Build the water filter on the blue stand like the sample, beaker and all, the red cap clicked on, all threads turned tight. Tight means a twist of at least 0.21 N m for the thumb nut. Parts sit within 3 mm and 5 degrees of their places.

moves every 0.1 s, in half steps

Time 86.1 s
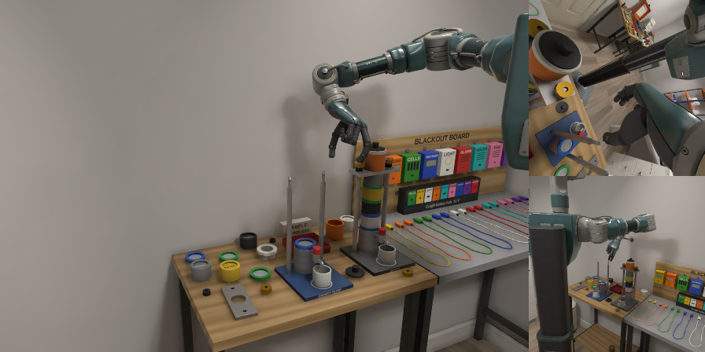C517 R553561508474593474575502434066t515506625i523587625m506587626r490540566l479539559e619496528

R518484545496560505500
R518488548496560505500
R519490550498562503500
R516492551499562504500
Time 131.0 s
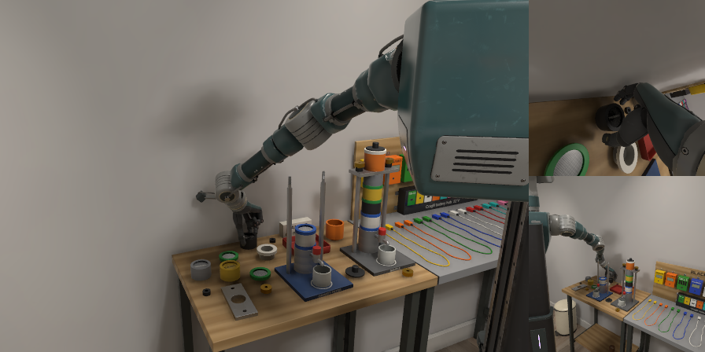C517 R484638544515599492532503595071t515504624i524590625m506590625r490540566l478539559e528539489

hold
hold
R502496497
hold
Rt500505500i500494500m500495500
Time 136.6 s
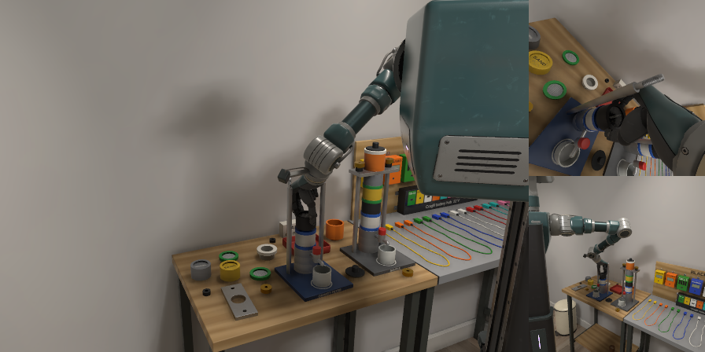C517 R525604503514599506457501590048t515514624i524577626m506576625r490543556l478542551e589506506

R501516498
hold
R502508497
hold
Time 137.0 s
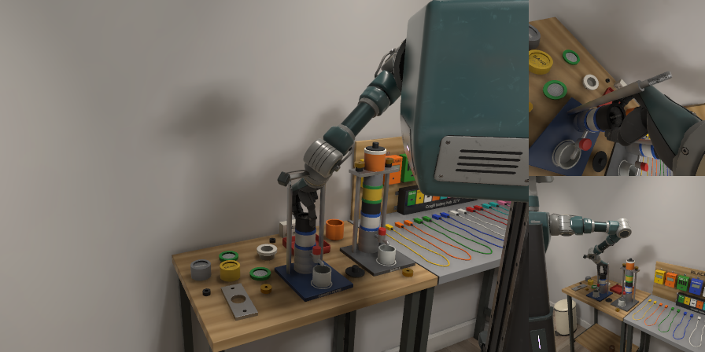C517 R525605503514599506457500590048t514514624i524577625m506576625r490543556l478542551e588506507

hold
R502504497t503523496i498488498m499489498
R502500497t501508499i499496499m500496499
Rt500499500i500501500m500501500
Rt500499500
Rt500499500i500502500m500502500
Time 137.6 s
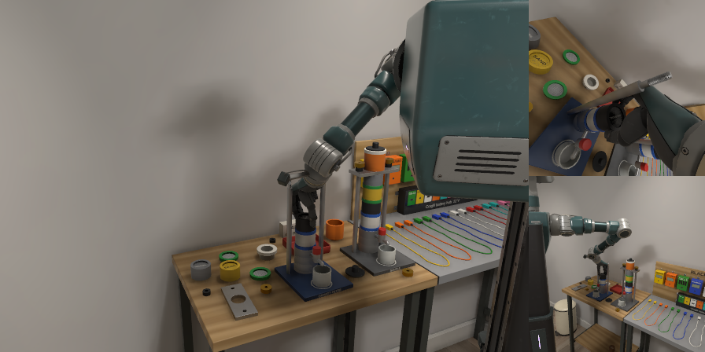C517 R525605504514599506457500590052t514511624i524579625m506578625r490543556l478542551e588506507

R501498496t500498500i500502500m500502500
R500482497t500496500i500506500m500506500r500499501l500499501
R498466499t500492500i500510500m500510500r500499502
R499452502t501492500i500510500m500511500r500498506l501498505
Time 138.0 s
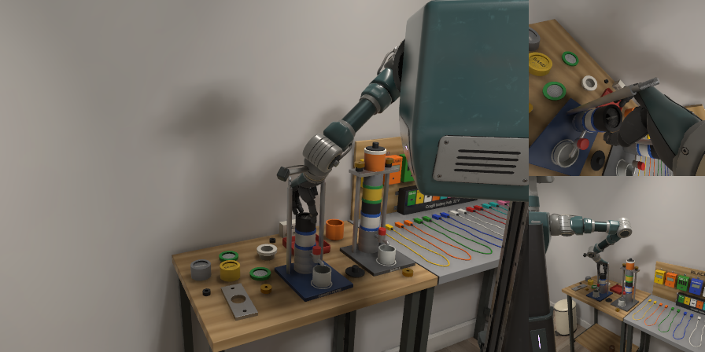C517 R525601504514599506457500590066t514506624i524587626m506586625r490542557l478541552e590505506

R498446503500502500500t501495500m500507500r500499504l501499504e539488490
R491438505500506500500r500498504l501499506e533492490
R485434503500510500500r500498503e522496495
R478434495500510500500r500499503l500499504e506498499
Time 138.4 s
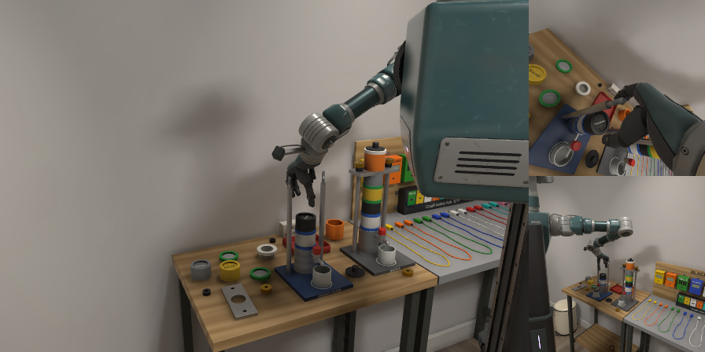C517 R523588505514599506461500592073t515502624i524591625m506591625r490539563l479540558e596503504

R468438485500508500500l500500502e490504503
R451446472500506500500r500500502l500500501
R434456461501506498500r500500502
R423470452501504498500r500501501
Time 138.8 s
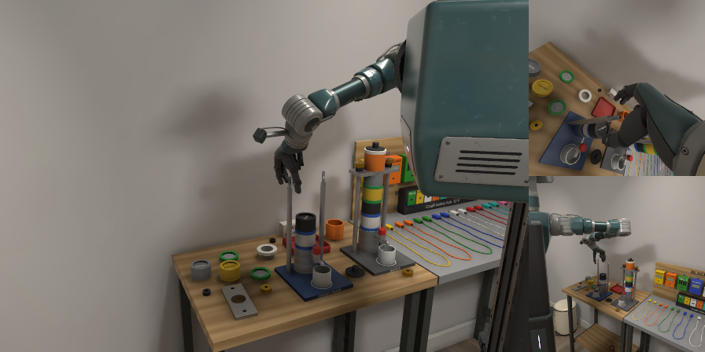C517 R513578499515599505465500594074t515502624i524591625m506591625r490539565l478539559e589505507

R422486451500504500500r500501501
R429504457
R442520467500502500500
R458546482e436512501
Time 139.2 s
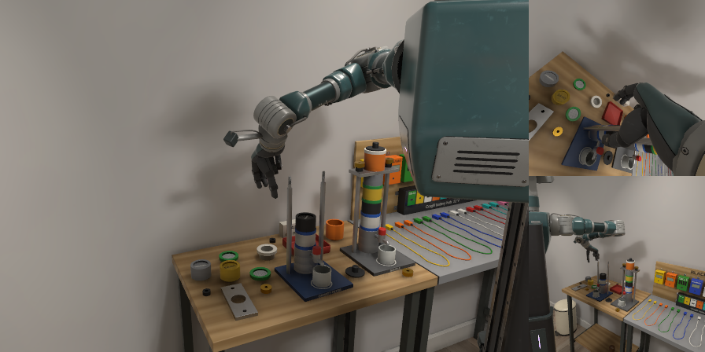C517 R499580492515599504467501594074t515502624i524591625m506591625r490540566l478539559e569508509

R472570493500502500500e448514498
R485596506e458522495
R493616512
R498626516
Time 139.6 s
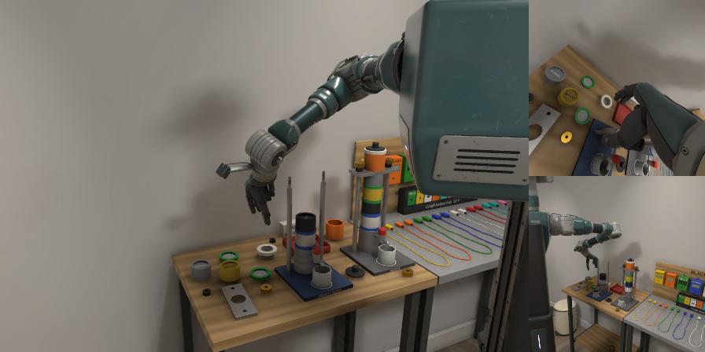C517 R495600493516599504468501595073t515502624i524591625m506591625r490540566l478539559e559513508

R496626518
R495622516
R496616515
R497600510
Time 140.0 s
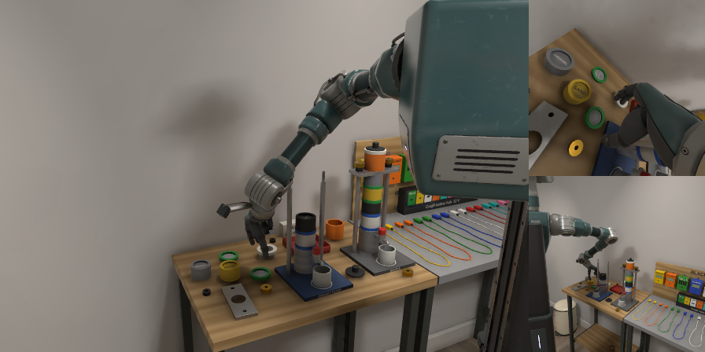C517 R494625497516599503468502595073t515502624i524591625m506591625r490540566l478539559e550523504

R499582507e466538481
R499558504
R500540503
R501520498
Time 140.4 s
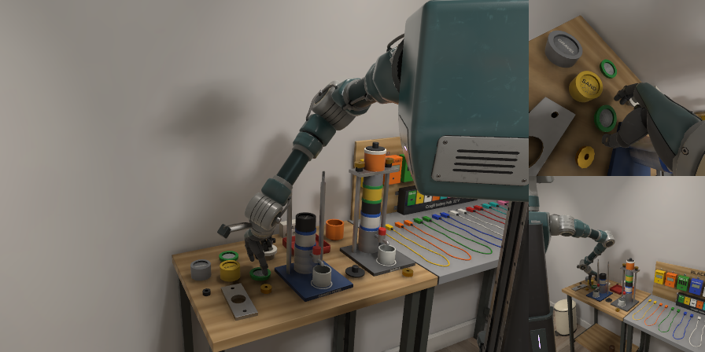C517 R493637498515599503468502595073t515502624i524591625m506591625r490540566l478539559e545529501

R501506498502500501500
hold
hold
hold
R502510497
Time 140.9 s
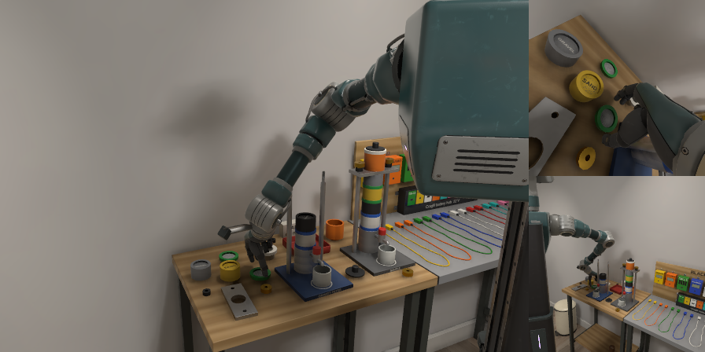C517 R493637498515599504468501595073t515502624i524591625m506591625r490540566l478539559e545530501

R501522496
R501528496
R501522498
R502512497
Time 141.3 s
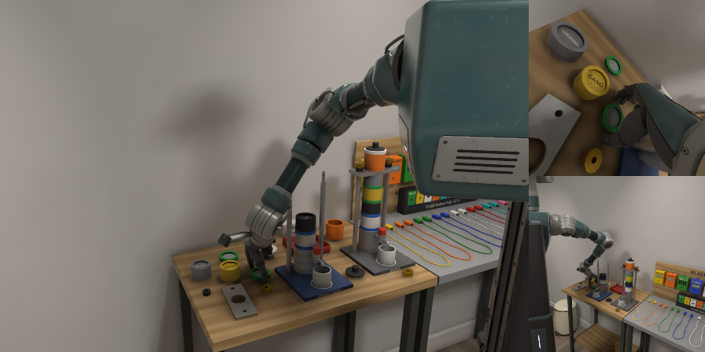C517 R493642498515599504468501595073t515502624i524591625m506591625r490540566l478539559e543533499

R502504497
hold
hold
Rt500506500i500495500m500495500
hold
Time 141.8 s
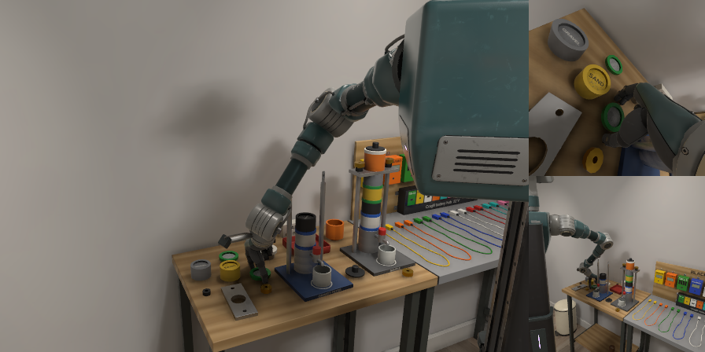C517 R493643498515599504468501595069t515505624i524589625m506588625r490540566l478539559e543533499

Rt500506500i500495500m500495500
Rt500506500i500495500m500495500
Ri500495500m500495500
Rt500505500i500495500m500495500
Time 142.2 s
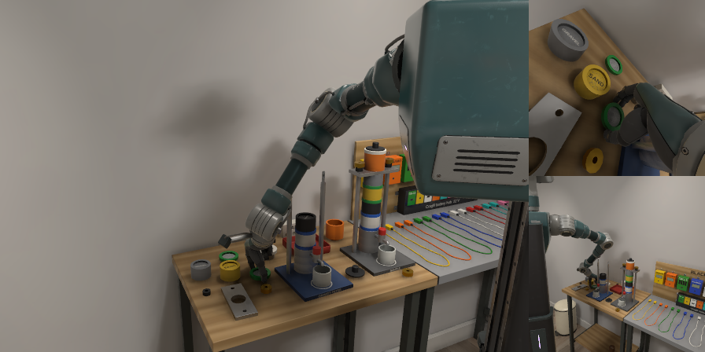C517 R493643498515599504468501595057t515511624i524584625m506582625r490540566l478539559e543533499

Rt500504500i500495500m500495500
Rt499500500i500495500m500499500
Ri500495500
Rt500501500i500499500m500499500
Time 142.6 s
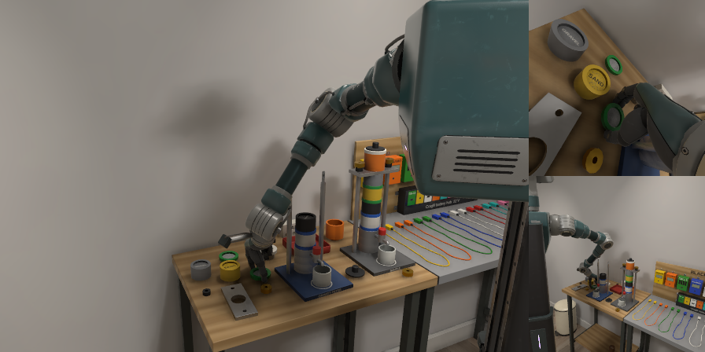C517 R493643498515599504468501595055t515511624i524580625m506581625r490540566l478539559e543533499

Rt501511500i499497500m500495499r500500499l500500499
Rt502520498i499493499m500491498r500500497l501500497
Rt502525496i499489499m500488497
Rr500500497
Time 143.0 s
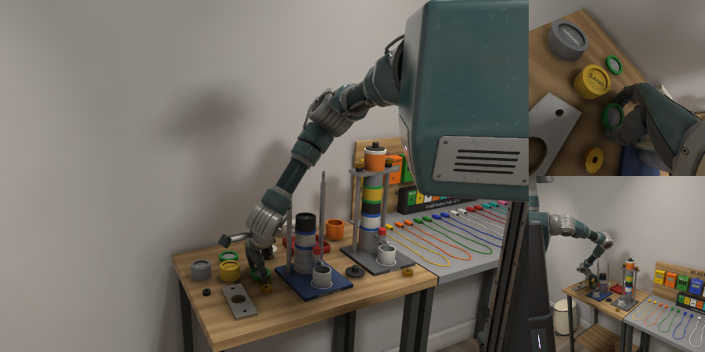C517 R493643498515599504468501595051t515514624i524580625m506580625r490540563l479539557e543533499

R501494498t502524495i499487498m500487497r500500497l501500498
R501484498t501523496l500500498
R500470500r500500497l500500498
R499456502r500500497l500500498
